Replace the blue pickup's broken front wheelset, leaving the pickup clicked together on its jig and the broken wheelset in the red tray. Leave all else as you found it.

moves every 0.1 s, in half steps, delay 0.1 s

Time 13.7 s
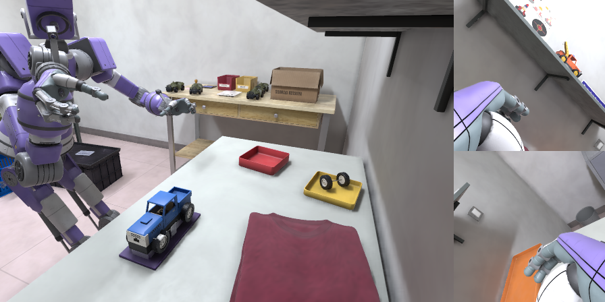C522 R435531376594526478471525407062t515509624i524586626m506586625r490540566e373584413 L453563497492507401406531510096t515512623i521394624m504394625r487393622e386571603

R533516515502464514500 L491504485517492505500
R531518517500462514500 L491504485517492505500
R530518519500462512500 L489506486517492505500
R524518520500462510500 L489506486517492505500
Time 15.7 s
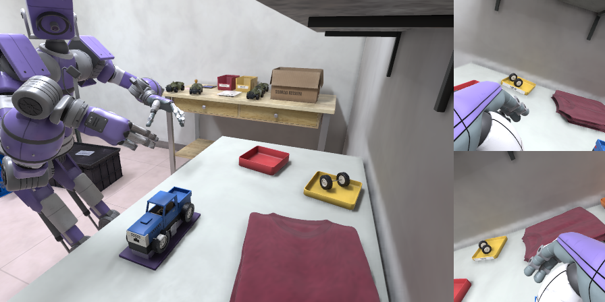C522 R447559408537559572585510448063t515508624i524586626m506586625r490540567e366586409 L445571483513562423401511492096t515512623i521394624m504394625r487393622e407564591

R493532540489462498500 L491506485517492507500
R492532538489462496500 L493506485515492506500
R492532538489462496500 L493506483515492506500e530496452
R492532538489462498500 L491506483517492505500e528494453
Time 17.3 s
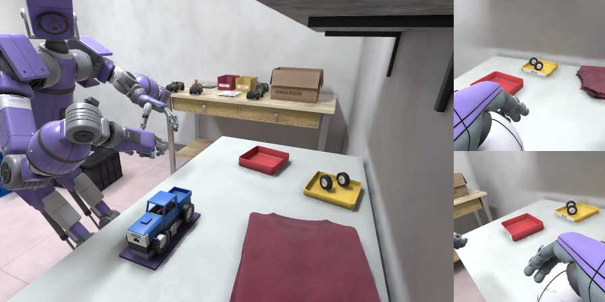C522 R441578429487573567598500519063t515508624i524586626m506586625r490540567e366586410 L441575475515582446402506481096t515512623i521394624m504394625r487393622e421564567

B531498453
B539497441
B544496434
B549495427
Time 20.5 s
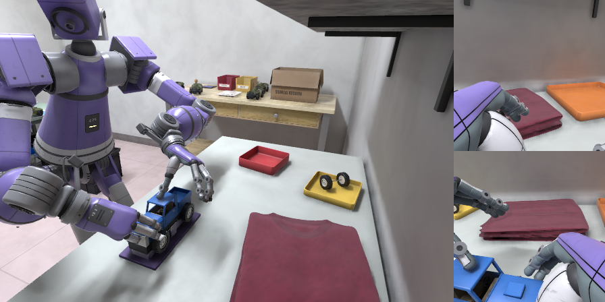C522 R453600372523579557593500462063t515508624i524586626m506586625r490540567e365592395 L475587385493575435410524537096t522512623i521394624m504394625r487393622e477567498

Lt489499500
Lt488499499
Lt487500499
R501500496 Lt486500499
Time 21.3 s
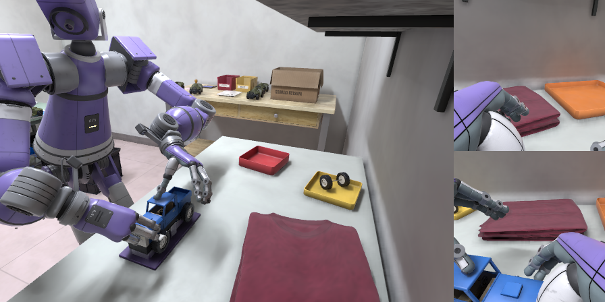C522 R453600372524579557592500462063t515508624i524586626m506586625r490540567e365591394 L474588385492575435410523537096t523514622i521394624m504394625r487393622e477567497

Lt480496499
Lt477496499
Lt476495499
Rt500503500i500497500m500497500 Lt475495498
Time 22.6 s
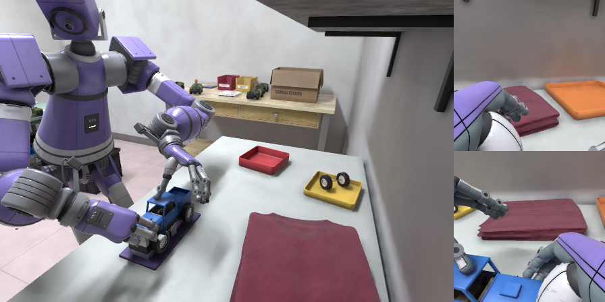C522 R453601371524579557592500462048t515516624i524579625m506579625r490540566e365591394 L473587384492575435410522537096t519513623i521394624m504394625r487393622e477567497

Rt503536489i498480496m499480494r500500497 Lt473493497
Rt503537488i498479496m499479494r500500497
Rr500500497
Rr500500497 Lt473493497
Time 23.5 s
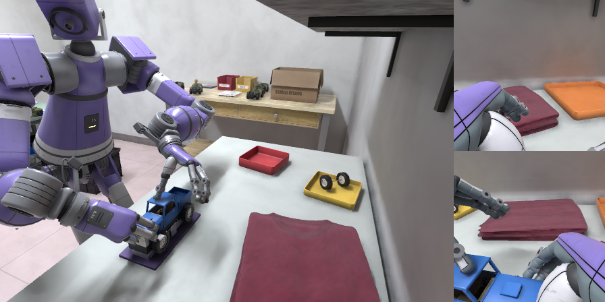C522 R453601372524579557593500462046t515517624i523578625m506578625r490542557e365591395 L473587384492575434410522536096t517513623i521394624m504394625r487393622e477567496

Rr500501499 Lt474493497
hold
R502498500
R502492500 Lt473493497
R502484500
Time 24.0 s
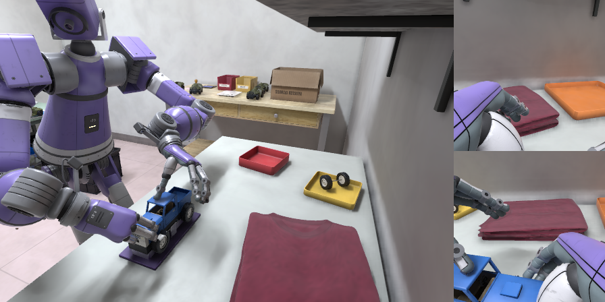C522 R453601372523579557593500462046t514517624i523578625m505578625r490543556e365591395 L473587384492575435410522537096t517513623i521394624m504394625r487393622e477567496

R502476500
R502470500
R502464500
R504460497
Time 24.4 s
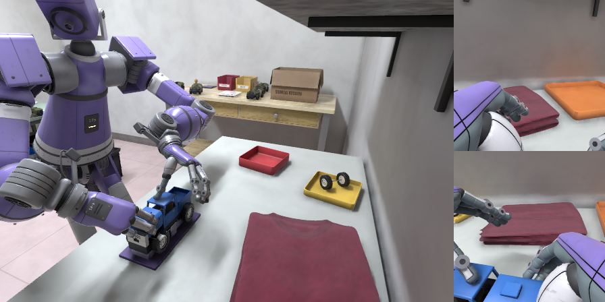C522 R453595372524579557592500462046t515517624i523578625m505578625r490543556e366590393 L473587384492575435410522537096t518513623i521394624m504394625r487393622e477567496

R502464498 Lt474493497
R502476500
R502488500
Lt473493497
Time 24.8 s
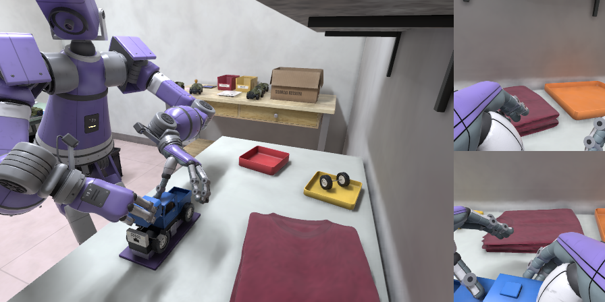C522 R453589372524579557592500462046t515517624i523578625m505578625r490543556e367588391 L473587384492575434410522537096t518513623i521394624m504394625r487393622e477567496

hold
Lt473492497
hold
R501500494 L507522503502500489500
R494494479 L504498501e504492497
R485488458500502500500t502537488i499479496r500501500 L499478496507500491500
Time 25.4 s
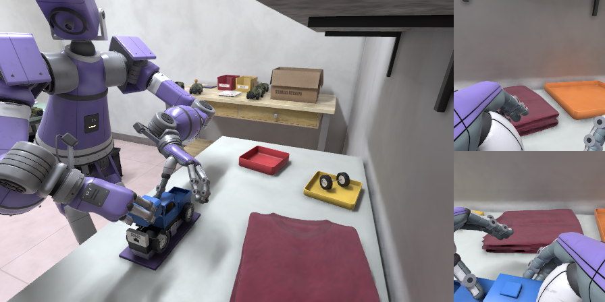C522 R453588371524579557593500462046t515517624i523578625m505578625r490543556e367588390 L473587384492576435410522537096t516512623i521394624m504394625r487393622e477567496

R475488439502510500500 L475480482519500493500
R469494428504520497500 L446494467532498497500t488497497
R465502427506526497500 L430506457539496501500t514505502e468470396
R468508434508530497500 L430516457539496503500t520506503e460470397
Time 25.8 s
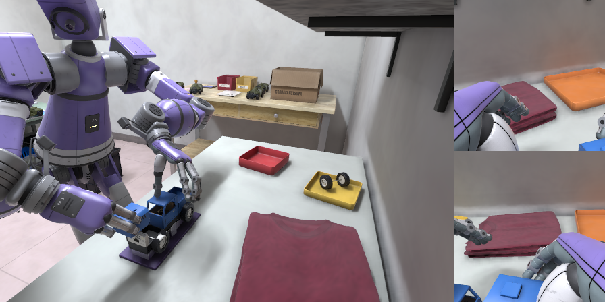C522 R448586358530577556588499453046t514517624i524578625m506578625r490544556e365585386 L466584380494585448409517539096t490505620i521394624m504394625r487393622e476563486

R472510444506530497500 L441534465537496504500t521506503e452478411
R475512449506528497500 L451554474538496506500t512503501
R481510461504522497500 L473572486529498503500
R487508474504516497500e497508509 L491584497521498503500e478508479
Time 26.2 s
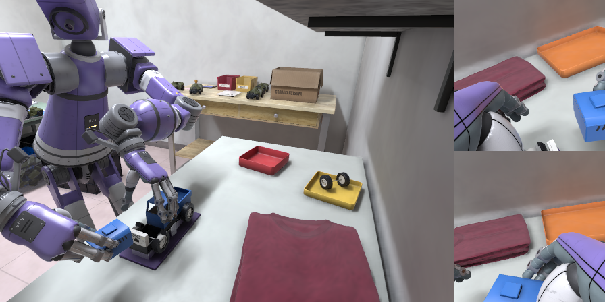C522 R443588346543574552577500436046t514517624i524578625m506578625r490544556e361586387 L455593374492596473408503539096t514512623i521394624m504394625r487393622e466558468

R496504489 L503570504e495500495
L502546502502500502500e500502500
R500500500 L500522500
hold
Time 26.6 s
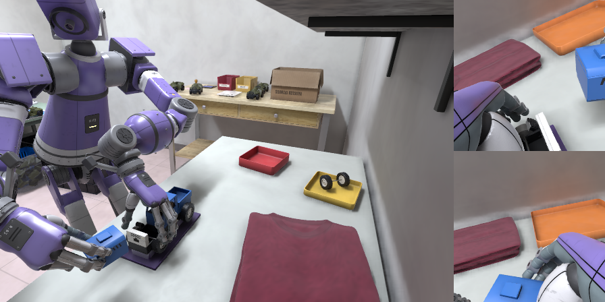C522 R442588344546573551574500433046t514517624i524578625m506578625r490544556e360587388 L454606375491597479408500538096t515512623i521394624m504394625r487393622e463559465

L500500500
hold
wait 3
R498502502
hold
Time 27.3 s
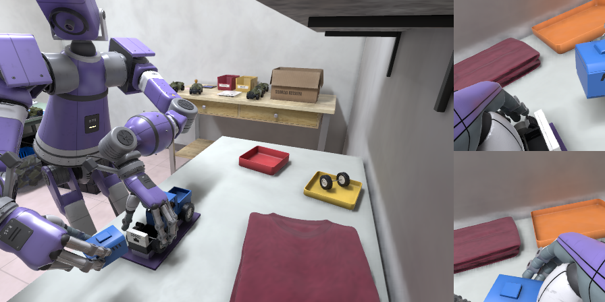C522 R442588344546573550574500433046t514517624i524578625m506578625r490544556e360587388 L454606375491597479408500538096t515512623i521394624m504394625r487393622e463560465

hold
Lm500501500r500501500
L500502500t500495501i500505501m500505500r500505500
L500504500r500505500
Lt500493501i500505501m500505500r500505500
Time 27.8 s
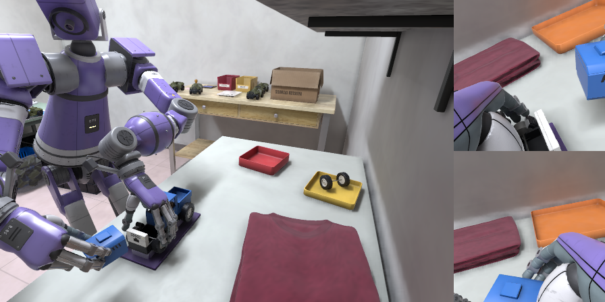C522 R441589344546573551574500433046t514517624i524578625m506578625r490544556e360587388 L454607375491597479408500538096t515509624i521398625m504397625r488397622e463560465

Lt500493500i500506500m500505500r500505500
Lt500494500m500505500r500505500
Lt500499500i500499500m500505500r500505500
Rt504538488 Lm500505500r500505500
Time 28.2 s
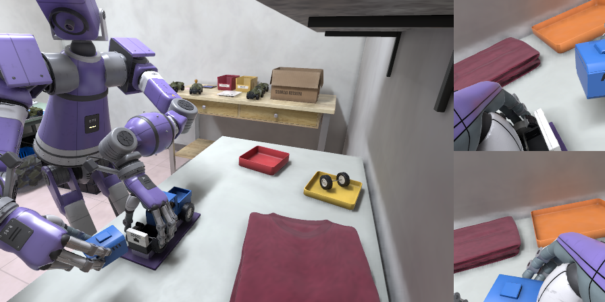C522 R441589344546573551574500433046t514517624i524578625m506578625r490544556e360587388 L454607375491597479408500538086t516504624i521402625m504402625r488402621e463560465

Lt499490501i500506501m500501500r500501500
Lt499481501i500510501m500501500r500501500
Lt500476501i500512501m500503500r500503500
Lt500479501m500505500r500504501
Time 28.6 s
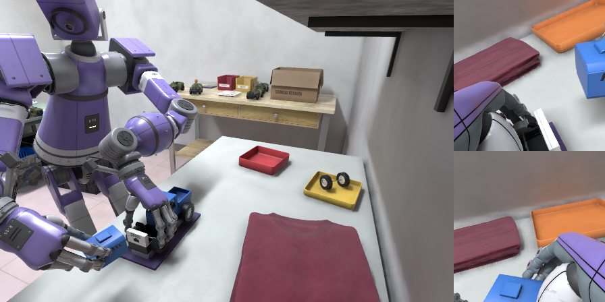C522 R441589344546573551574500433046t515517624i524578625m506578625r490544556e360587388 L454607375491597479408500538085t515503624i521403625m504403625r487402621e463560465

Lm500506500
L500496500
L500478500r501503500
L500456500
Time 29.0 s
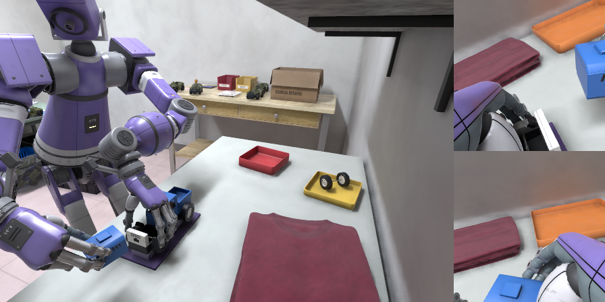C522 R441589344546573551574500433046t515517624i524578625m506578625r490544556e360587388 L454606375491597479408500538084t515503624i521403625m504403625r487403622e463560465

L500438500
L500430502e511464492
L501412504e515454491
L506398509500498500500e517450495
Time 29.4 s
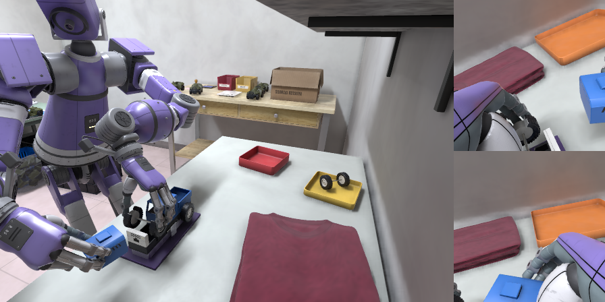C522 R441588344546573551574500433046t515517624i524578625m506578625r490544556e360587388 L454593375491597479408500538084t515503624i521403625m504403625r488403621e465555464

L525414536498492498500e531466517
L543432564493484497500e544482543
L557462586489478498500e550502565
L563480593489474498500e554498580
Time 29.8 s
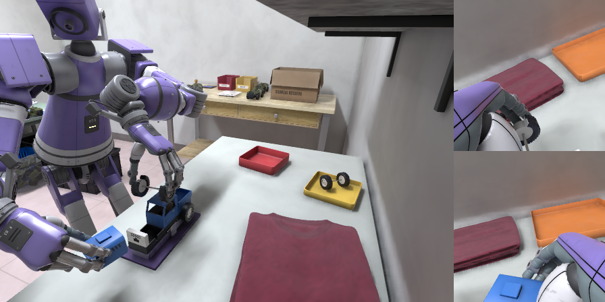C522 R441589344546573551574500433046t515517624i524578625m506578625r490544556e360587388 L460576384494597475405503531084t515503624i521403625m504403625r488403621e471548468

L563498597489474498500e551492587
L566502598489472498500e546498593
L566504598489474498500e537508595
L565504596489474498500e526512595
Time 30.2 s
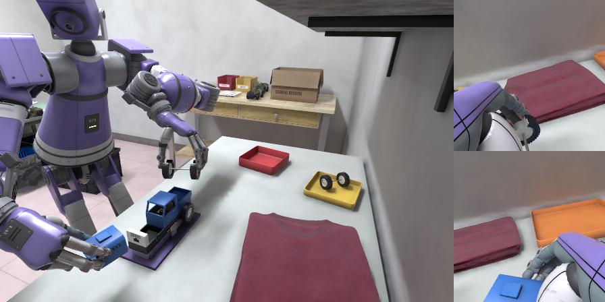C522 R441589344546573551574500433046t515517624i524578625m506578625r490544556e360587388 L474574403502594466401506512084t515503624i521403625m504403625r488403621e482547486

L566502598489474498500e521510600
L563504597489474498500e515508599
L563504595489474498500e509504600
L563502595489474498500e503500599
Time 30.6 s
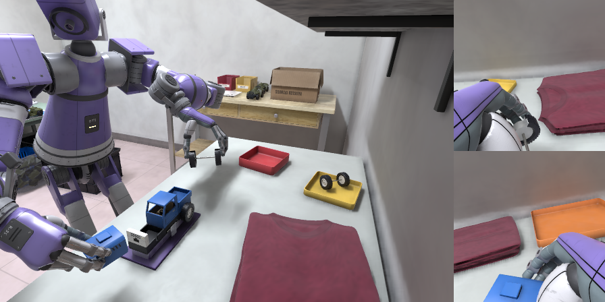C522 R441589344546573551574500433046t515517624i524578625m506578625r490544556e360587388 L488575424510591459401508493084t515503624i521403625m504403625r488403621e487550507

L563502597489472498500e497496602
L561504593489474498500e491492599
L563502595487474498500e483486602
L563502593489474498500e480482597
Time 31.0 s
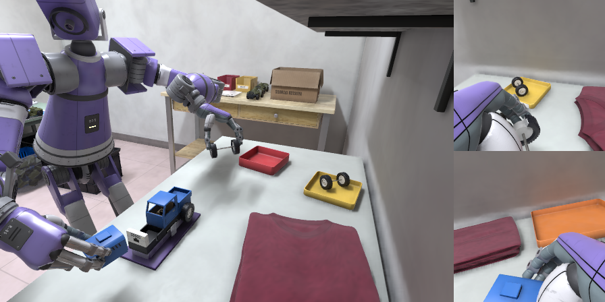C522 R441588344546573551574500433046t515517624i524578625m506578625r490544556e360587388 L501575444520587454404508473084t515503624i521403625m504403625r488403621e486549528

L565502596489474496500
L563502597489474496500
L561502595489474498500
L563502597487472498500
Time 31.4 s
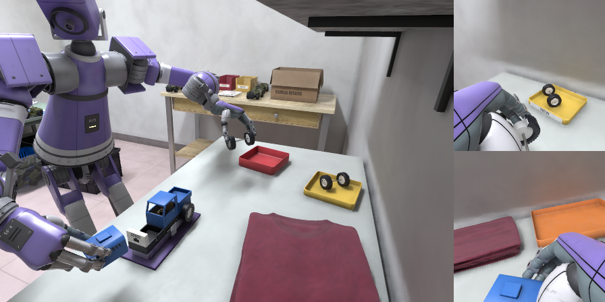C522 R441589344546573551574500433046t515517624i524578625m506578625r490544556e360587388 L515575464531582452411507455084t515503624i521403625m504403625r488403621e481545548

L563502595487472496500
L563502595489474496500t501480501r500504501
L563508595489474498500
L563518593489474498500
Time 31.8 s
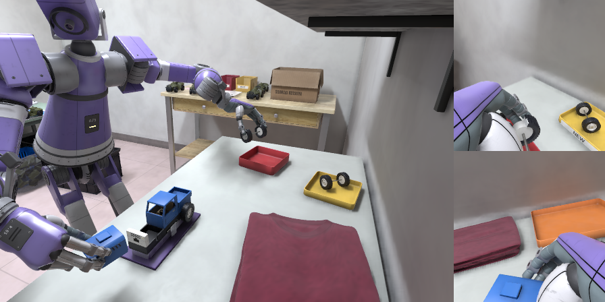C522 R441589344546573551574500433046t515517624i524578625m506578625r490544556e360587388 L529576483541577452421504439084t516503624i521403625m504403625r488403622e473538563

L557542582489476498500
Rt505538488 L546566565491482497500
L528592544496488499500
L512606522498494498500
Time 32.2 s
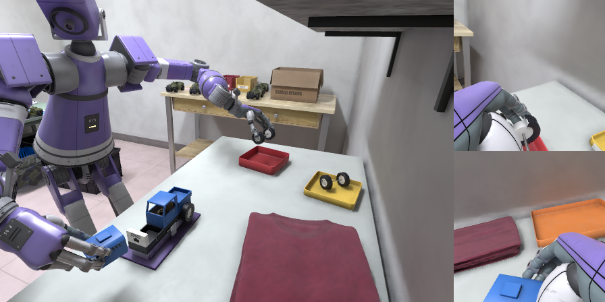C522 R441589344546573551574500433046t515517624i524578625m506578625r490544556e360587388 L540586499550573454431500427084t516503624i521403625m504403625r488403622e468534569

L503604506
L500588500
L498562498t499480501i499512501r500502500e507526485
L498538498e506512489
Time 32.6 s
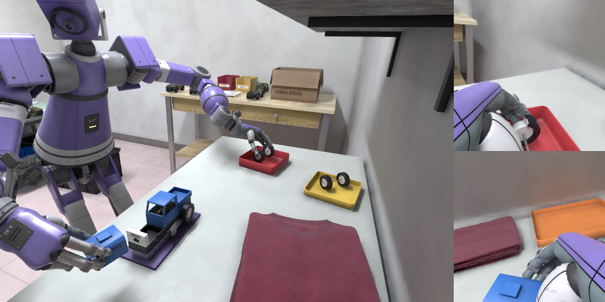C522 R441589344546573550574500433046t516517624i524578625m506577625r490544556e360587388 L541606501551573454432500426084t516503624i521403625m504403625r488403622e469542566

L500516500
hold
hold
hold
Lt499485501i500508501m500504500
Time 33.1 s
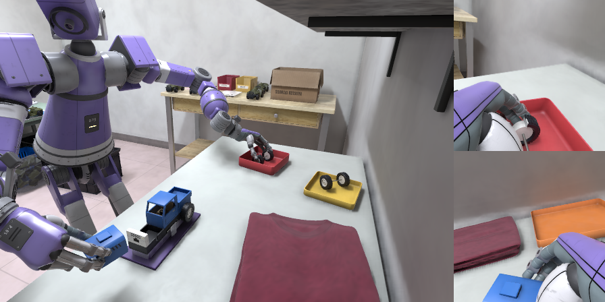C522 R441589344546573551574500433046t516517624i524578625m506577625r490544556e360587388 L541609501551573454432500426084t515503624i521403625m504403625r487403622e470543565

L502498500t500495500i500503500m500501500r500501500
Rt502538488 Lt500501500i500499500m500499500r500499500
Lt500501500i500499500m500499500r500498500
Lt500502500i500498500m500498500r500498500
Lt500502500i500498500m500497500r500497500
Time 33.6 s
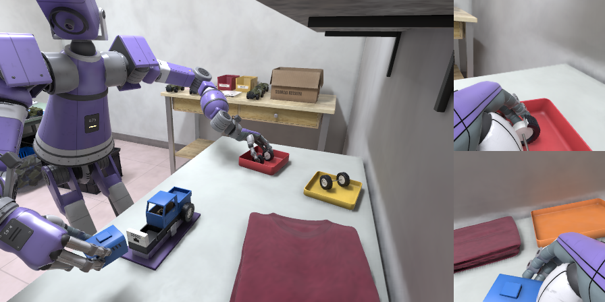C522 R441589344546573551574500433046t515517624i524578625m506577625r490544556e360587388 L541609501551573454432500426088t515505624i521402625m504402625r487401622e470543565

Lt500505500i500495500m500494500r500495500
Lt500507499i500494499m500493500r500494500
Lr500495500
L500480500
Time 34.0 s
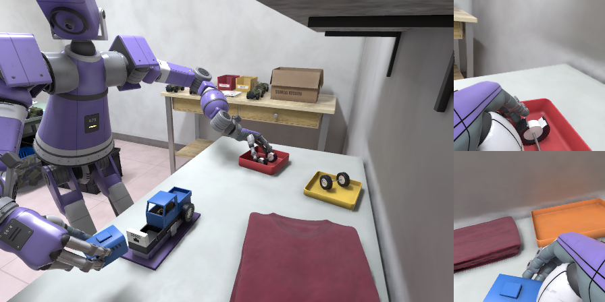C522 R441589344546573551574500433046t515517624i524578625m506578625r490544556e360587388 L541609501551573454432500426096t515511623i521396625m504395625r487395622e470543565

L500452500
L503422495502502502500
L508406486503506504500t500499500
L522416462509514507500
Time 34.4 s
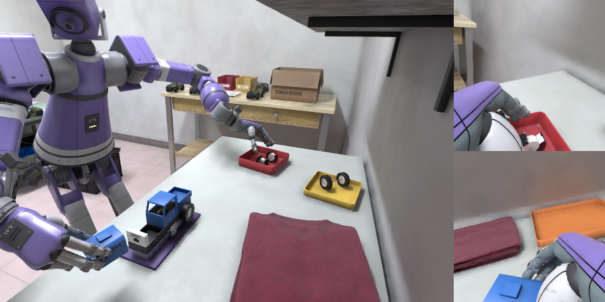C522 R441589344546573551574500433046t515517624i524578625m506578625r490544556e360587388 L541597500550574454432500427096t515513623i521398625m504394625r487393622e469539566

L540438436516524509500
L549466421518530513500
R502500500 L551480418520530513500
L551484416520530513500e546520423
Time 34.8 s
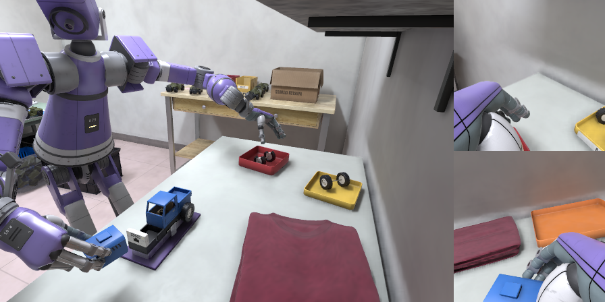C522 R441589344546573550574500433046t515517624i524578625m506578625r490544556e360587388 L549586487536582455420502440096t515512623i521398625m504394625r487393622e474540561

L551486416520532513500e546508415
L551486418520532511500e541506410
L548486423520530511500e537502406
L541488432518524509500
